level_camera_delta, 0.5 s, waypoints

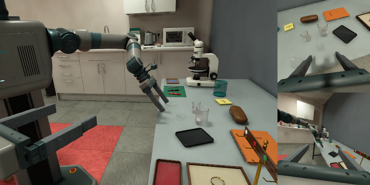R -167 184 361, 51 7 86, 86 -1 -51, 128. L 119 393 849, 57 80 -19, -31 0 -95, 103. Camera 466, -1 35 94, 100 4 0

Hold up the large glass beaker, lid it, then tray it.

R500500500500500500500 L524508653501488501500
